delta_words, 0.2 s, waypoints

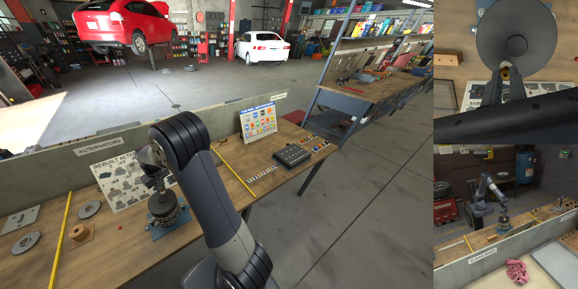R -268 604 411, 0 100 1, -63 1 -78, 14. Base. Camera 821, 0 63 78, 100 0 0

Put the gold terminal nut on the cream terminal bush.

R down 6 close 14
